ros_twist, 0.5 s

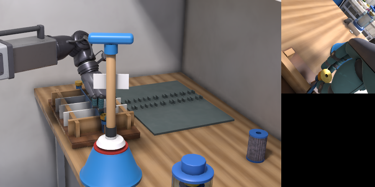R 658 147 92, 3 0 -100, 34 -94 1, 23, tips 16 27 122, 24 63 123, 7 66 123, -8 29 68, -17 31 58. Base. Camera 330 -1124 683, 30 88 -37, 95 -32 2

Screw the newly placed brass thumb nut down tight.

twist: {linear: {x: 0.000, y: 0.000, z: 0.001}, angular: {x: -0.01, y: 0.01, z: 0.81}}
gripper: {position: 0.029}
thumb: {thumb_x: -0.002, thumb_y: -0.009, thumb_z: -0.001}
index: {index_x: 0.000, index_y: 0.009, index_z: 0.000}
middle: {middle_x: 0.000, middle_y: 0.005, middle_z: 0.000}
ring: {ring_x: 0.000, ring_y: 0.000, ring_z: 0.000}
little: {little_x: 0.000, little_y: -0.002, little_z: 0.003}
cmd_vel: {linear: {x: 0.000, y: 0.000}, angular: {z: 0.000}}
